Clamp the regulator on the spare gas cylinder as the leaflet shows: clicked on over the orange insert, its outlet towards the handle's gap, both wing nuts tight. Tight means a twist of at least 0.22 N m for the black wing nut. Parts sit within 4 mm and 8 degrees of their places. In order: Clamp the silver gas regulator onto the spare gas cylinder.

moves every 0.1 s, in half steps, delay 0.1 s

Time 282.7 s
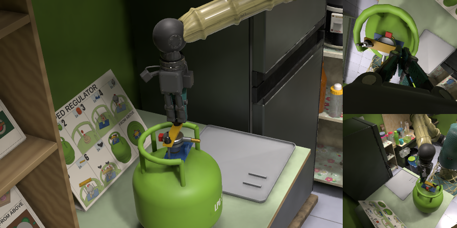C532 R490706574500600499529501596004e605628607

R498498504502510498500
R498498504502510498500
R498498504500510500500
R498498504500510500500
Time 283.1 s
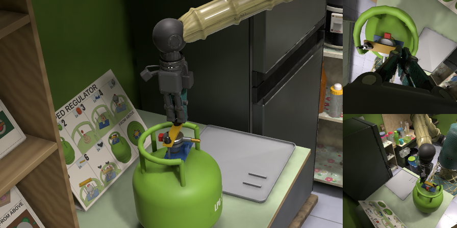C532 R490706574500600500536500593004e605628605

R498498504502510498500e496504502
R498498504502510498500
R498498504500508500500e497506508
R498498504500508500500e497508512
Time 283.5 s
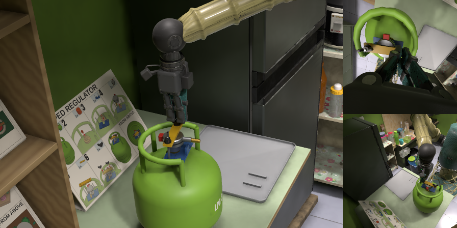C532 R490706574500600500543500590004e605628605

R498498504500510500500e497506508
R498498504500510500500
R498498504500510500500
R498498504500510500500
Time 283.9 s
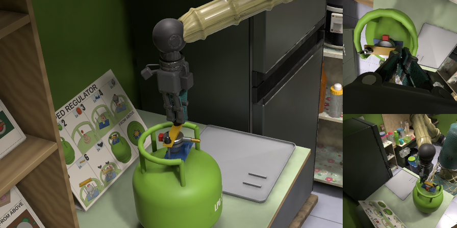C532 R490706574500600499548500588004e605629607

R498498504500510500500
R498498504500510500500
R498498504502510500500
R498498504502510498500
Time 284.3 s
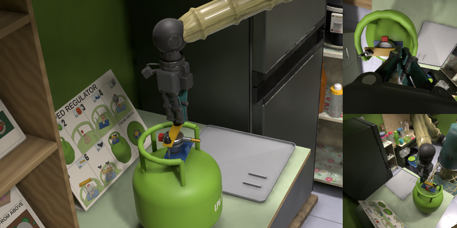C532 R490706574500600499555501584004e605628606

R498498504500510500500
R498498504500510500500
R498498506500510500500
R498498504502510500500e498506504
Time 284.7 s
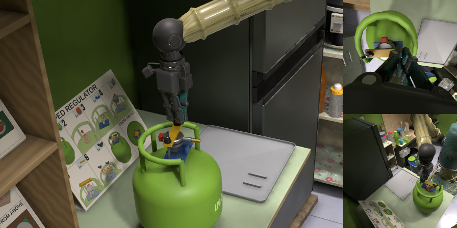C532 R490706574500600499560501580004e605627605

R498498504502510500500
R498498506500508500500e499506508
R498498504500508500500e497506510
R498498506500510500500e499506508
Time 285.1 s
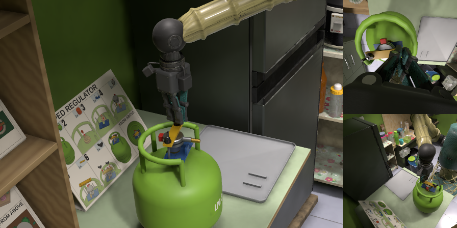C532 R490706574500600499566500575004e605629607

R498498506500510500500e498502502
R498498506500510500500e498498498
R498498506500510500500e500498496
R498498506502512500500e500498496
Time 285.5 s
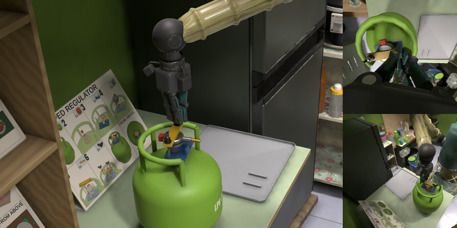C532 R490706574500600499570501571004e605629607

R498498506502510500500
R498498506500510500500
R498498506500510500500
R498498506502510498500
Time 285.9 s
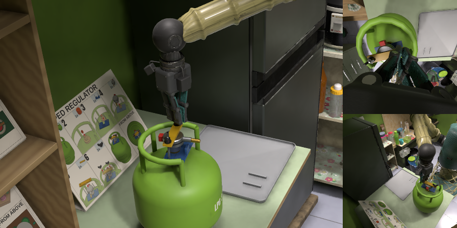C532 R490706574500600499575501566004e605628606

R498498506502510500500
R498498506500518500500
R500498506502524500500e500500500
R500498506502526500500e499508510
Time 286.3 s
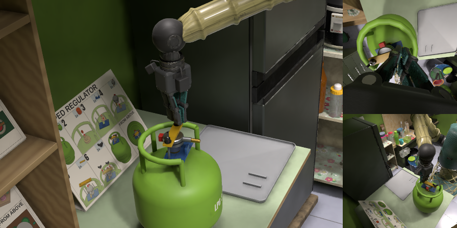C532 R490706574500600499582500558004e605627605

R500498506500526500500
R500498506502528500500
R500498506502526500500
R500498506502520500500e500498498
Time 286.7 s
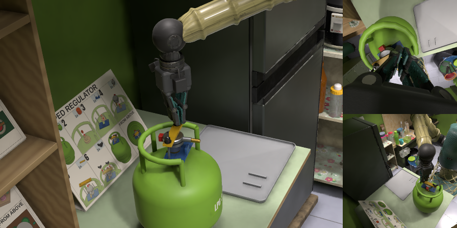C532 R490706574500600499592500540004e605628605

R500498506502512500500
R500498506502510500500e498504506
R500498506502510500500
R500498506502510500500e498504506
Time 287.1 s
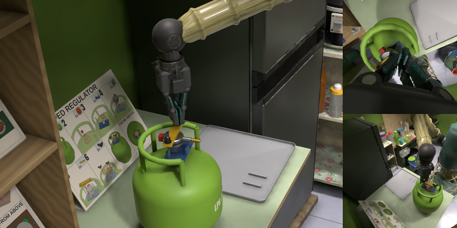C532 R489706574500600499596500529004e605628605

R500498506502508500500
R500498506502508500500
R500498506502510500500
R500498506502510500500
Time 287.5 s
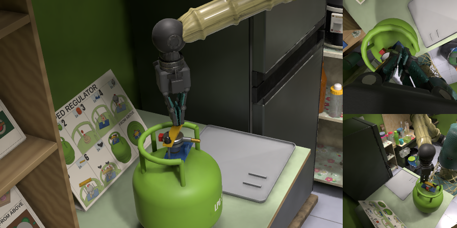C532 R489706574500600499597500523004e605628606

R500498506502510500500
R500498506502508500500
R500498506502508500500
R500498506502510500500
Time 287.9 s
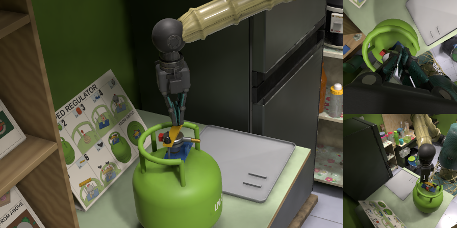C532 R489706574500600499599500515004e605627605

R500498506502510500500
R500498506502510500500
R500498506502510500500e500502504
R500498506502508500500
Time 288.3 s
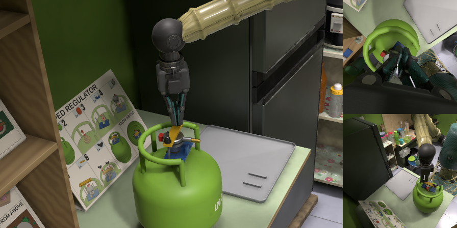C532 R489706574500600499600500508004e605627605

R502498506502508500500e498504506
R502498506502510500500e499506508
R502498506502510500500
R502498506502510500500e498504504
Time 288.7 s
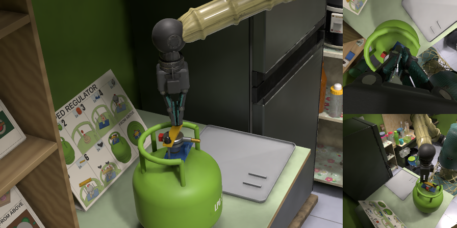C532 R489706574500600499600500502004e605628606

R502500500500500500500e500500500
hold
hold
hold
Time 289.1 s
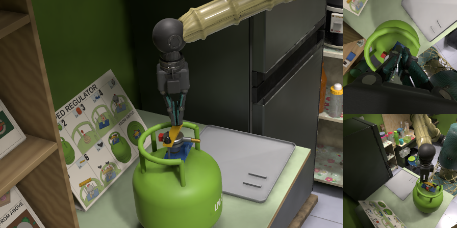C532 R489706574499600499600501502004e605628606

hold
R502500506500506500500
R503500510500510500500
R503500510500510498500
hold
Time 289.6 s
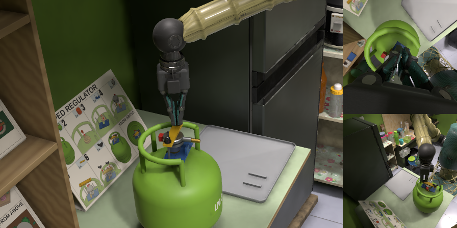C532 R489706574499600499600501500005e605628606

hold
R500500502500500500500
hold
hold
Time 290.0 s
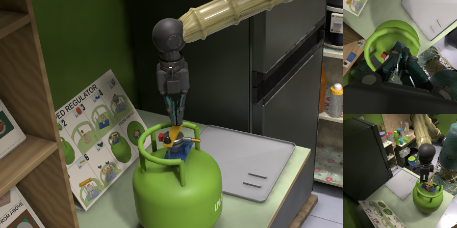C532 R489706574500600499600500501004e605628606

hold
R500500500500500500500
hold
hold
hold
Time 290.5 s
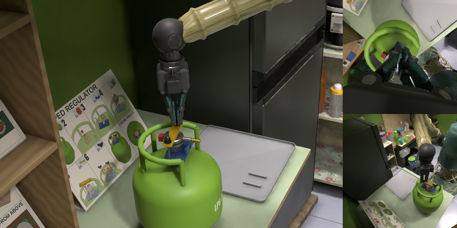C532 R489706574499600499600501502004e605628606

R500500500500502500521
hold
hold
hold
hold
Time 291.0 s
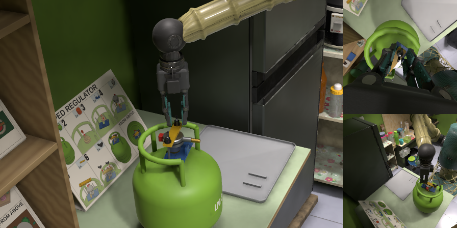C532 R489706574499600499600501501027e605628606

hold
R500490504500504500500
R501480508500506500500
R500480504500492500500
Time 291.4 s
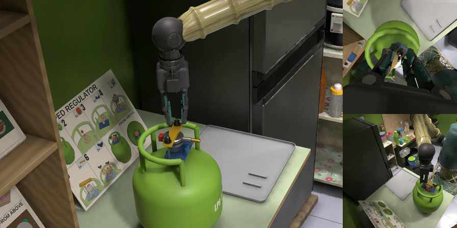C532 R489705575499600499600501499027e605628606

R500484498500474500500
R498488494500454498500
R495492492500440500500
R495496490500434500500
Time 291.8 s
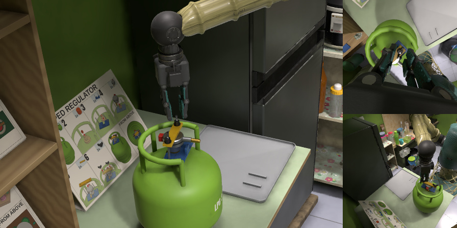C532 R489702574500600499595500530027e604631610

R495496490500430500500
R495498490500430500500
R495498490500430500500
R495498490500430500500
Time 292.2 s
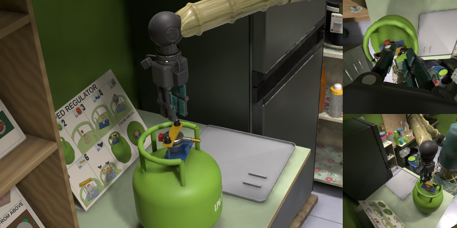C532 R488701572501600499571500570027e602635613

R495498492500430500500
R495500492500430500500
R495500490500430500500
R497500490500430500500
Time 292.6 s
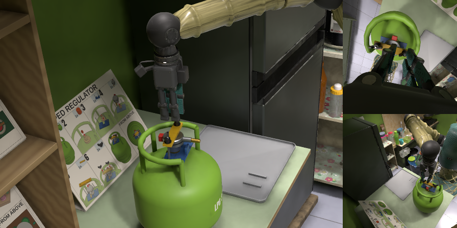C532 R487701571500600500524500597027e598641618

R497498490500430500500
R497498490500432500500
R495498490498432500500
R495500490500430498500
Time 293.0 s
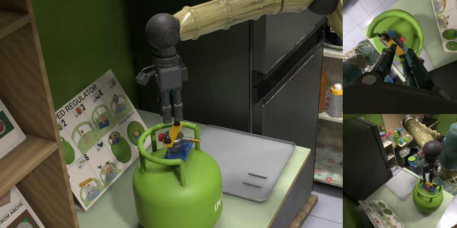C532 R486700569500600500471500596027e595646621

R495500490500430498500
R495500490500430500500
R495498490498430500500
R495498490498432500500
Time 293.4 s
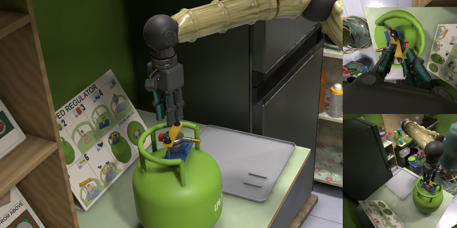C532 R485700566500600500421500562027e591653624

R495500492500438500500
R497500492500446500500
R497498492500458500500
R498498496500472500500
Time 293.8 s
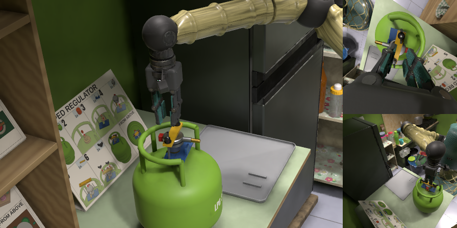C532 R484700565500600500404500528027e589657625

R498500498500484500500
R500500498500492500500
hold
hold
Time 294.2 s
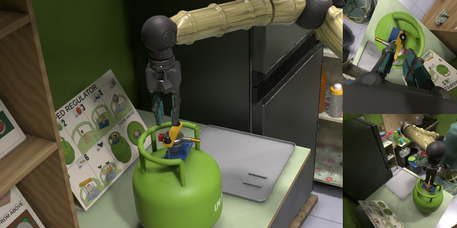C532 R484700565500600500401500517027e588658625

hold
R499504488500498500500
R498510472500494500500
R495518458500490500500
R493522452500488500500
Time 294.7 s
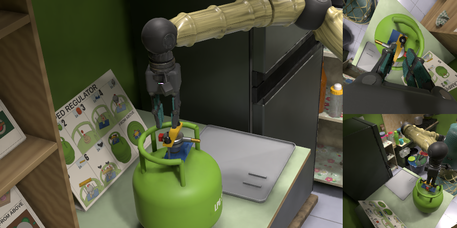C532 R484701562500600500401500514027e587658624

R496522466500492500500
R499520486500496500500
R502512498
hold
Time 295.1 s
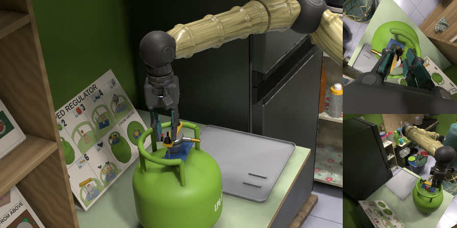C532 R483706555500600500400500508027e583660622

hold
R500500500500500500473
hold
R500500500
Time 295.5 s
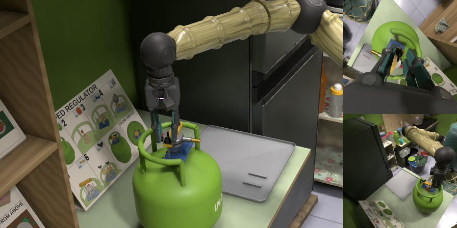C532 R483706555500600500400500508017e583660622

hold
hold
hold
R498498498500508500500
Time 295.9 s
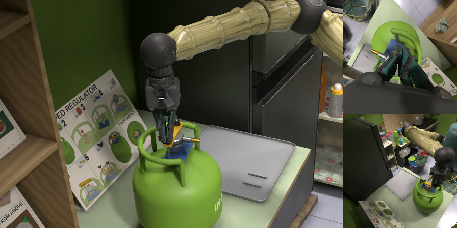C532 R483707555500600500400500508004e583660622

R498498498500516500500
R498498498500520502500
R498498500500520502500
R496498500500520500500
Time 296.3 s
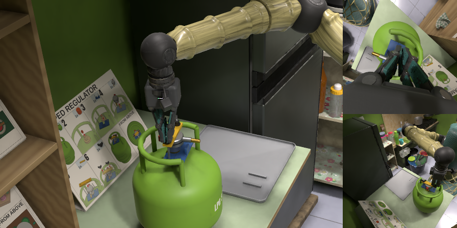C532 R483707555500600500402500518004e584659621

R496498498500520500500
R496498498500516502500
R496498498500512502500
R496498500500510502500
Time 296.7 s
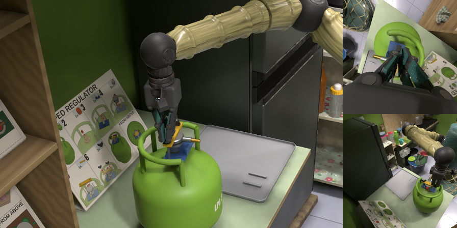C532 R483707555501600500404501529004e584658621

R496498500500508502500
R496498500500508502500
R496498498500508502500
R496498498500508502500
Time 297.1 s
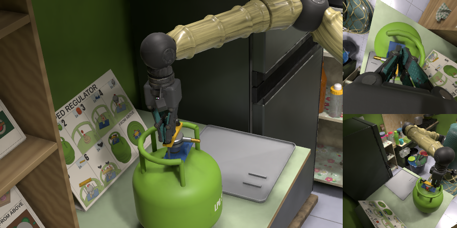C532 R483707555501600500406501534004e584657621

R496498498500508502500
R496498498500508502500
R496498500500508502500
R496498500500510502500
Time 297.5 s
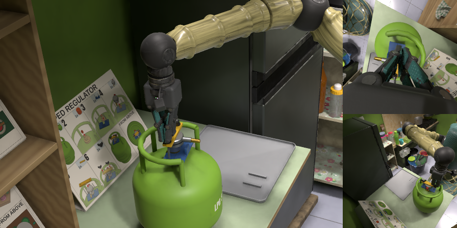C532 R483707555501600500407501538004e584657620

R496498500500510502500
R496498498500508502500
R500500500500500500500
hold
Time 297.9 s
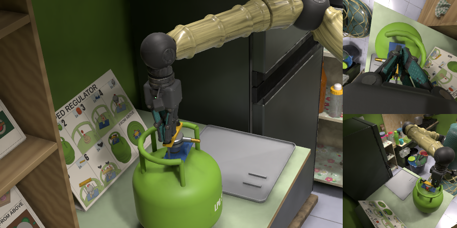C532 R483707555501600500409501541004e585656620

R500500500500498500500
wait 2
R498500500500504500500
R498500498500508500500
R498500498500508500500
hold
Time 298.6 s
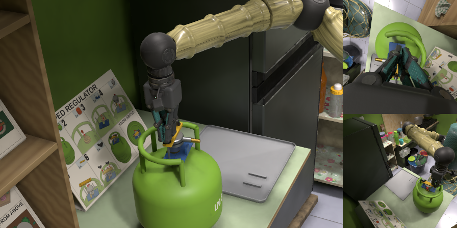C532 R483707555501600500410501543004e585656620

hold
R498500500500508500500
R498500500500512500500
R498500500500510500500
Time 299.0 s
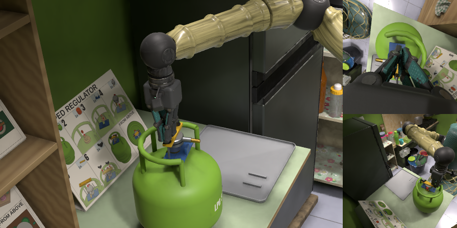C532 R483707555501600500411501546004e585656620

hold
hold
R498500500500512500500
R498500500500520500500
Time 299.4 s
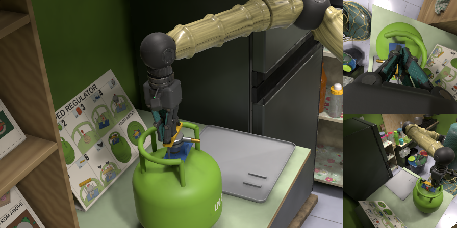C532 R483707555501600500412501548004e585656620

R498500500500516502500
hold
R498500500500504500500
hold
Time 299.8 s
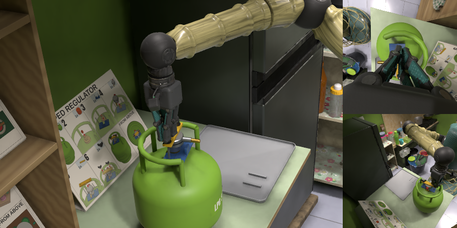C532 R483707555501600500417501555004e585655619

hold
R500500500500500500500
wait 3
R500500500500500500521
hold
hold
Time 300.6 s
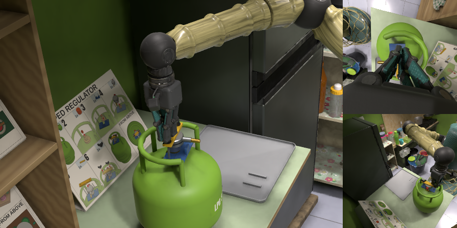C532 R483707555501600499417501555017e585655619

hold
hold
hold
R498488498500502500500
R500474498502504502540
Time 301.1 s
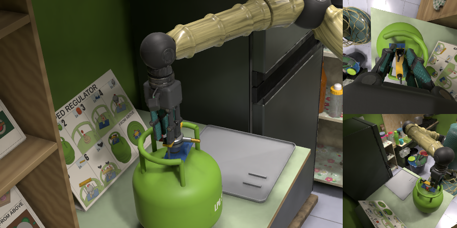C532 R483706555501600499417501555027e585655619

R516458497503502512500
R534446496504500526500
R560444496505500544500
R582450490506500558500
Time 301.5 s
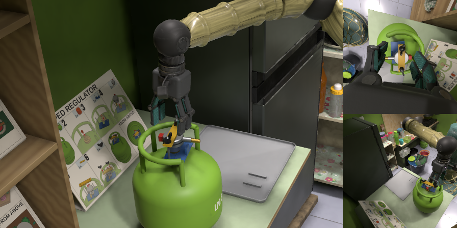C532 R488697554487599502418488557067e592650621

R589452490506500564500
R586454490506498562500
R569462489506498550500
R554470492503498538500
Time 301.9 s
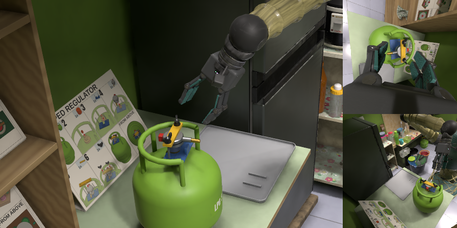C532 R509685552440580508435446554067e626639635

R534482496502500526500
R522490496501500516500
hold
R502498498
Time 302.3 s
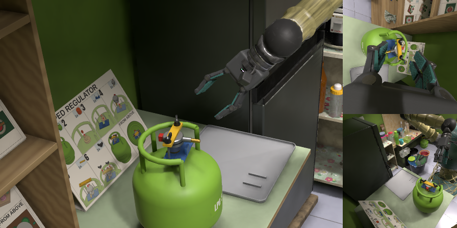C532 R514682551429570508443437553067e634638637

hold
R500500500
hold
hold
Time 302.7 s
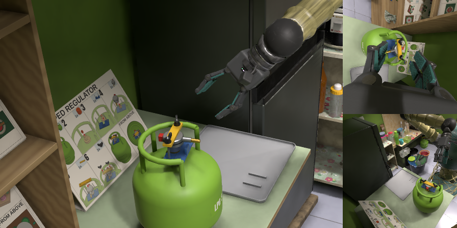C532 R514682551430571508443437553067e634638637

hold
hold
hold
hold
